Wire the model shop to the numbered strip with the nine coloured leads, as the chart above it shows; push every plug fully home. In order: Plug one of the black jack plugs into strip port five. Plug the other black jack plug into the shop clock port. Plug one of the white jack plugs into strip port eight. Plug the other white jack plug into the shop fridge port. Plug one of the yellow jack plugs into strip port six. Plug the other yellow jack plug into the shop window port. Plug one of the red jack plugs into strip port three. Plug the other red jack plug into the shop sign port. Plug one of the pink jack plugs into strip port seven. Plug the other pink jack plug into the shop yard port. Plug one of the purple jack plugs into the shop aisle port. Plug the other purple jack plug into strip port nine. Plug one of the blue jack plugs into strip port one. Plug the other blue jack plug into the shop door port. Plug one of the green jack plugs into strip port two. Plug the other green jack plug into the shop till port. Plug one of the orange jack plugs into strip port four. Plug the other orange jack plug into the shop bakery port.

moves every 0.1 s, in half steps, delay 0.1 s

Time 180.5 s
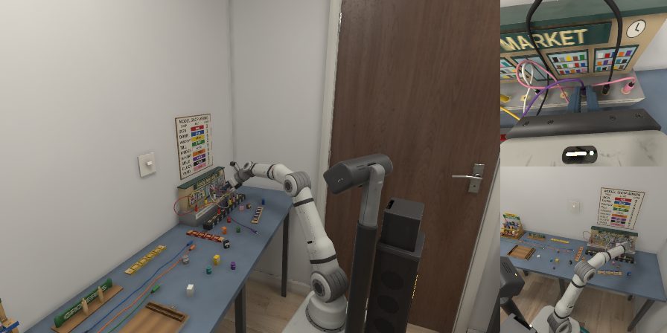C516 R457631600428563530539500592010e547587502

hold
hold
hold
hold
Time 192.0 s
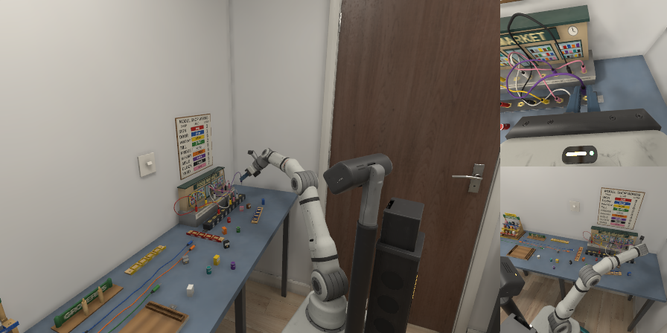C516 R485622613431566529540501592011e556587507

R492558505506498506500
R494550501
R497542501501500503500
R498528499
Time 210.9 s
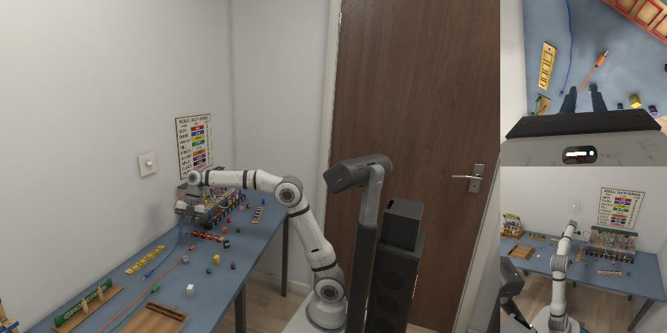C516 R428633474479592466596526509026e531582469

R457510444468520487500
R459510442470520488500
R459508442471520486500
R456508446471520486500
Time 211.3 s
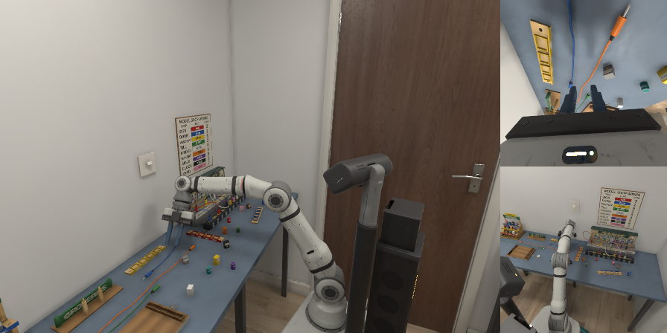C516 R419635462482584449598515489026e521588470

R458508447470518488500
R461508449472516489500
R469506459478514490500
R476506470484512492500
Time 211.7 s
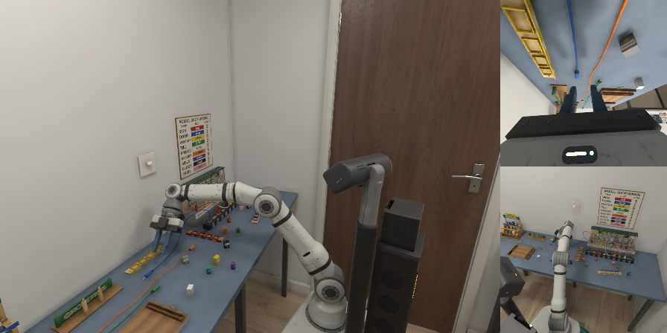C516 R412637453482575437597504477026e514592470

R487502482
R494502494496502500500
hold
hold
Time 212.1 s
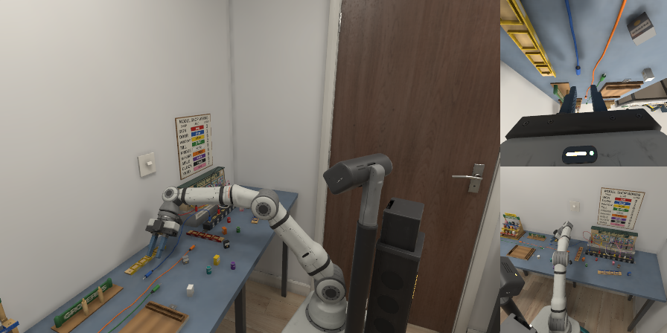C516 R409637450481572433596500472026e512594470

hold
hold
R494512494502504501500
R490528486502508501500
R486540481500510500500
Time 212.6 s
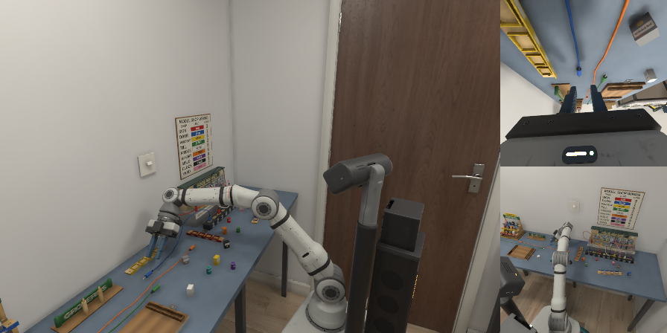C516 R408639449479572434596500470026e512594469

R484546485500512500500
R488546490500510500500
R494536494
R498526499
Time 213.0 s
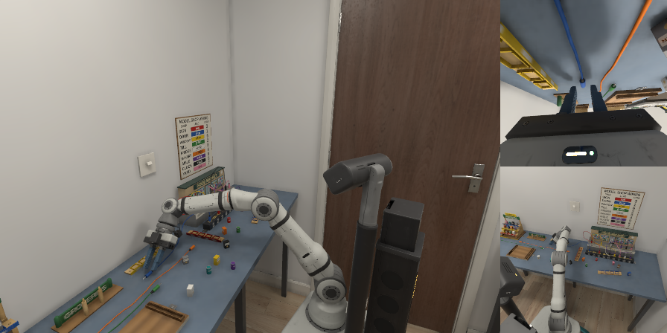C516 R406649446475572435593500464026e512594468

R500518500
R500508500
hold
R500502500500500500474
hold
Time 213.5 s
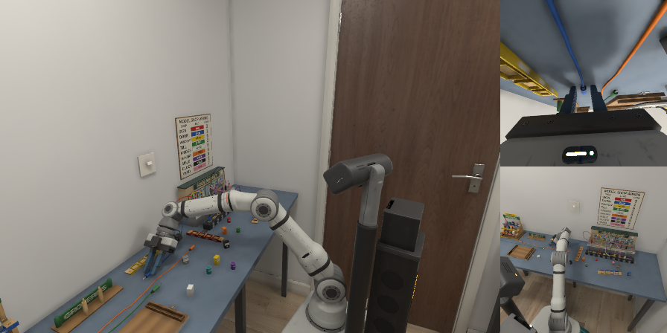C516 R405651446475572435593500464026e511594468

hold
hold
hold
hold
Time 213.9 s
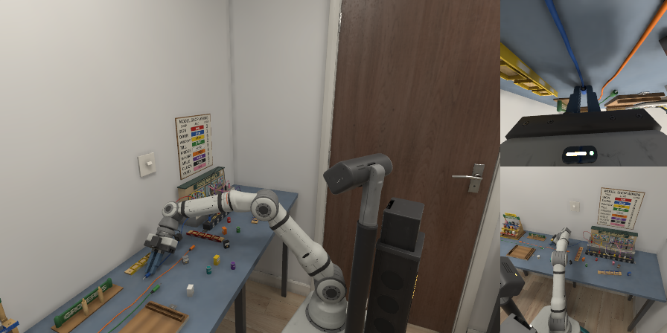C516 R406651446474572435593500464011e511594468

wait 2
R502488501502498501500
R502470504505496503500
R503448509511494509500
R505436515516490512500
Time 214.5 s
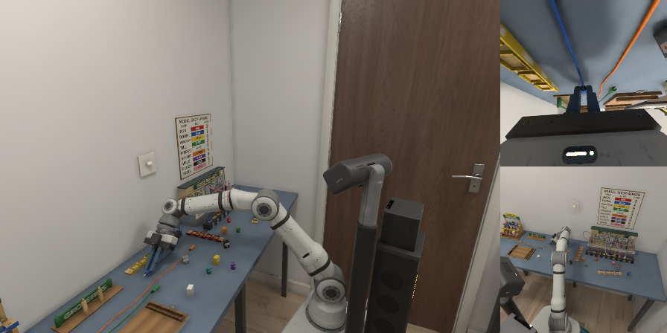C516 R406646447474574437594505466011e513593467

R509426523521486516500
R510418528523484520500
R511416531525482521500
R510416533528482520500
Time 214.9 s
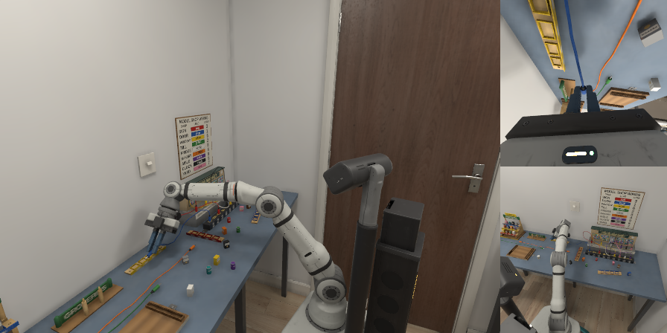C516 R408629452470579447595522480011e517590467

R508418531528482520500
R509418530528482520500
R509418530528482520500
R511418531528482520500
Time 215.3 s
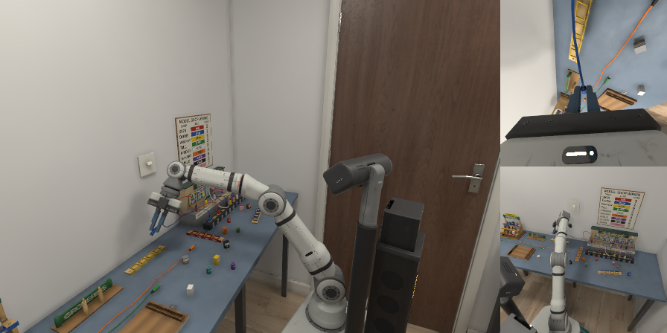C516 R409613458465584458593537497011e518590467

R512422534529482518500
R511428538529482518500
R514444549530482517500
R518462561531484515500
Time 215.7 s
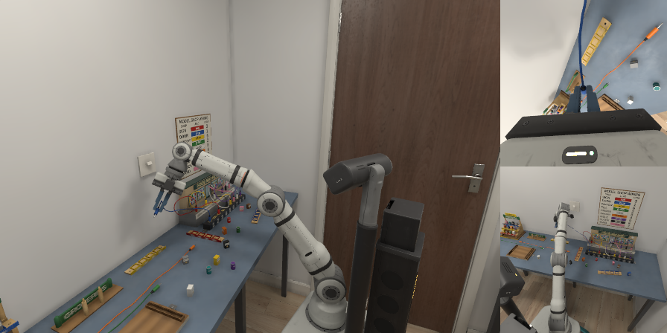C516 R412597466458586471586548518011e517590467

R522482576532484513500
R528496587532484513500
R529506595533486512500
R531510596536486511500
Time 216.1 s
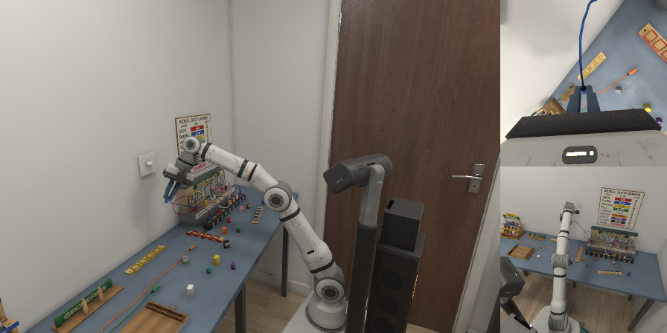C516 R417594483452587486577549540011e523586470

R531512596536484511500
R530510598534484510500
R530512598534484510500
R530516598535484508500
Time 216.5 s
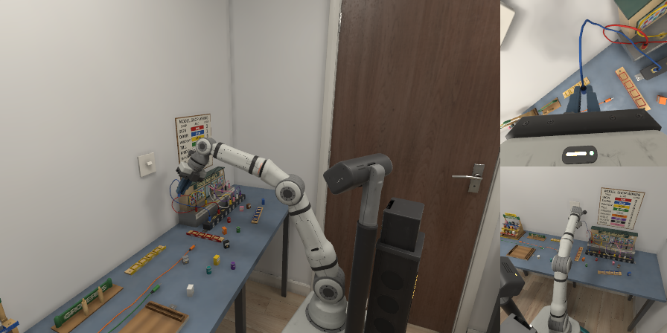C516 R424597507445584503566541563011e537580472

R531520596533484507500
R531528596534484506500
R534534595534484506500
R534538591534484506500
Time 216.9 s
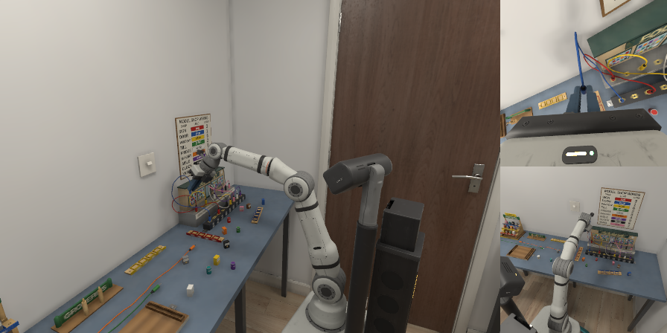C516 R431602528440578516555526579011e546577473

R529544588533482504500
R525546580531482503500
R516550567529484502500
R508552550525488502500
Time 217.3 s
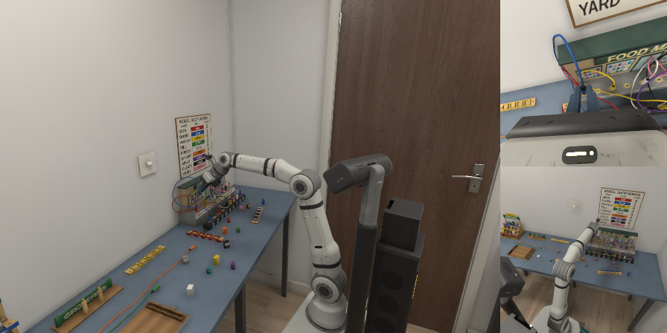C516 R437611543436573525545510589011e550576474

R499552531516492501500
R495548516509494501500
R494540506
R496528502
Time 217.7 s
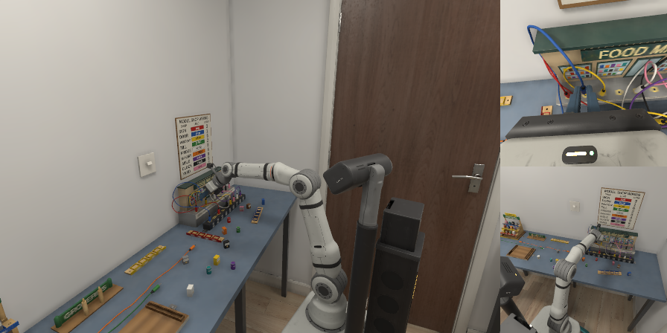C516 R436622549434569528539500592011e550577476

R498512499
R501504498
hold
hold
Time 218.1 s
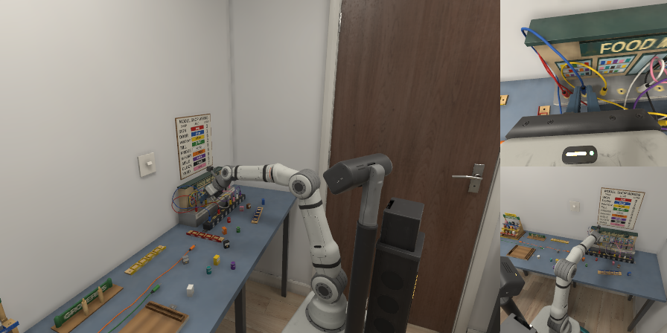C516 R436625549434569528539500592011e549577476

hold
R494502506
R488508511
R489514510
R495514504
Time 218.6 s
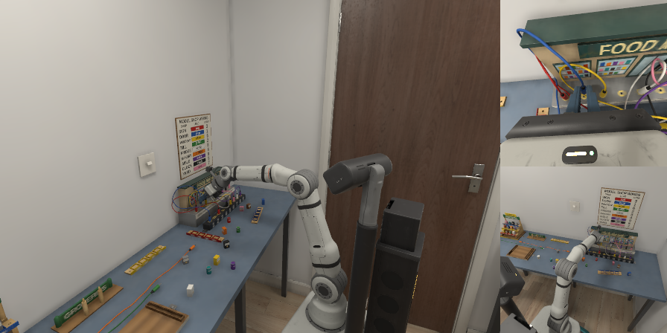C516 R434626551434569528539500592011e547578477

R502508497
R508504491
R515500488
R515498488
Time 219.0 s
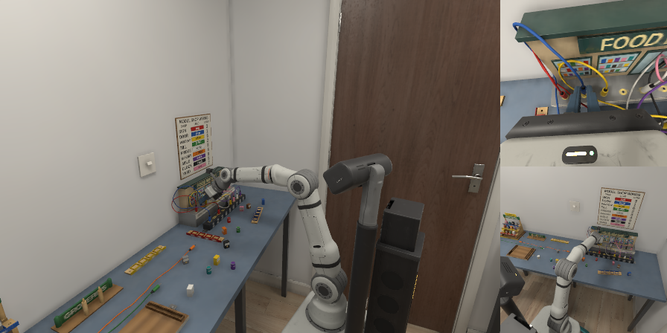C516 R436628549433569528539500592011e549577476

R510496492
R502492497
R495492504
R492494509
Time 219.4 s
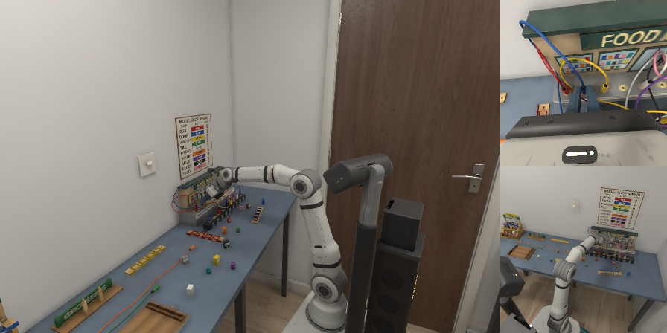C516 R437626549434569528539500592011e550577476

hold
R498498503
R500498500
hold
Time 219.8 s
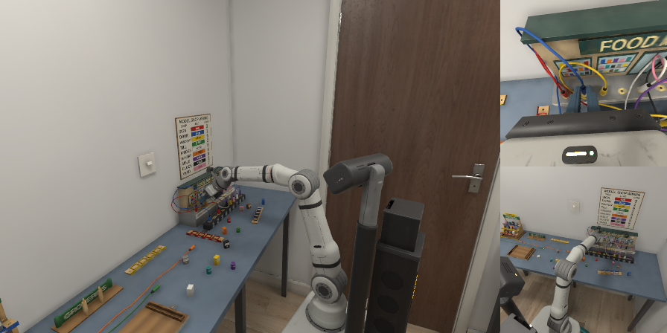C516 R436626550434569528539500592011e549577476

hold
hold
R500504500
R500510500
R500516500
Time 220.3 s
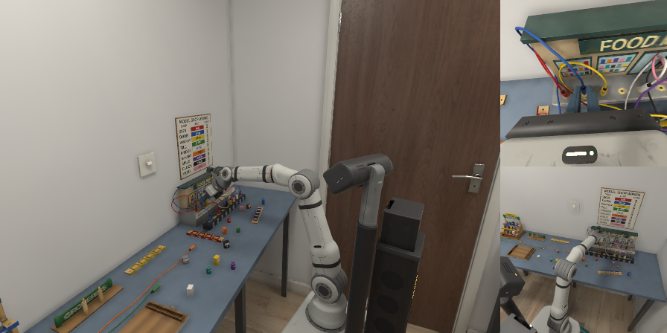C516 R436627550434569528539500592011e549577476

R500518500501498498500
R500522500499498497500
R499526502498500496500
R499530502
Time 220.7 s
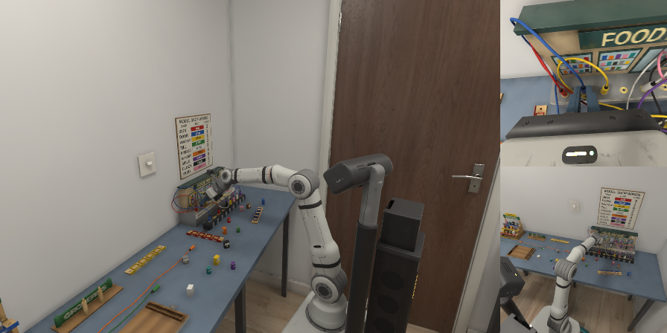C516 R436630549433569528539500592010e548577477

R499530502499500494500
R499528502
hold
R502510501499500497500
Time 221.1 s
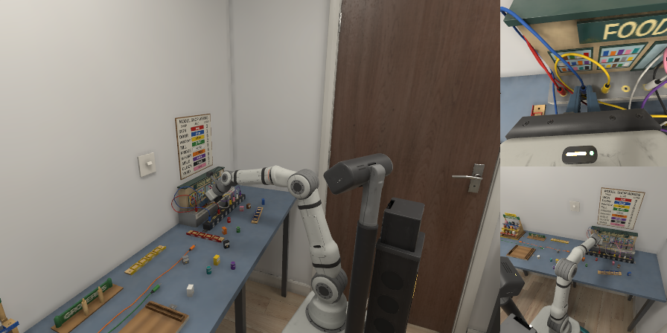C516 R436632550434569528539499592011e548577477

R502500501498500499500
R502498501
R502498501500500500500
hold
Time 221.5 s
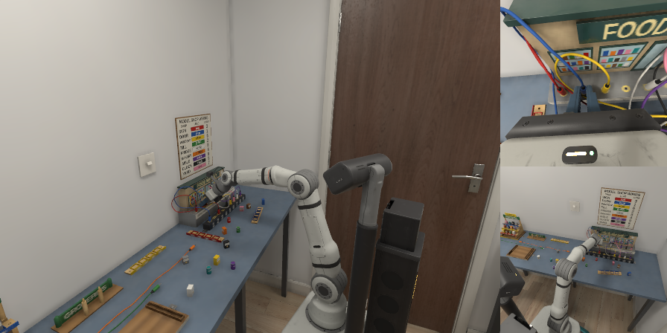C516 R436632550434570528538500592011e548577477

hold
R502498501500502500512
hold
hold
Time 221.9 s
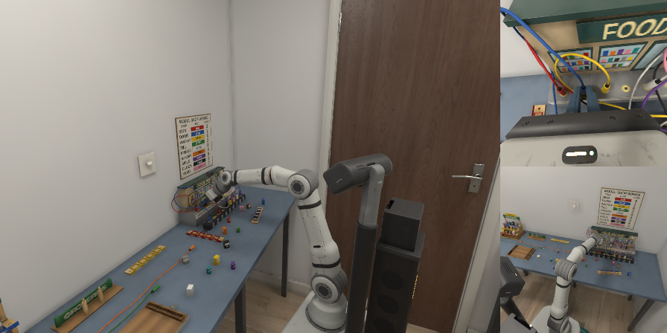C516 R436632550434570528539500592011e548577477

hold
hold
hold
R510490495
R523476491
